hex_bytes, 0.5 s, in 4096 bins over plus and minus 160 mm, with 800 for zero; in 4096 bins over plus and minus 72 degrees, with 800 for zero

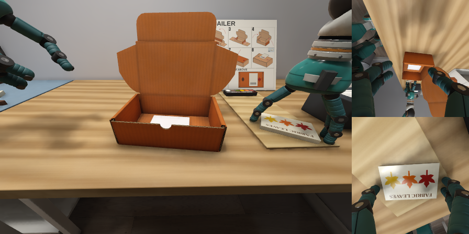R 271 178 250, -1 100 1, 86 1 -51, 126, tips 0 -72 145, 12 71 146, -12 71 146. L -229 45 234, 57 82 -1, 2 0 100, 72, tips 0 45 146, 12 -44 147, -12 -44 146. Base. Head 0 32. Camera 999, 0 53 85, 100 0 0

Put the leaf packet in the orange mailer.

8057FB8038008008002CC80088E82880078482380079D8228008008008008008006DA800800800800800800800800800800800800800800
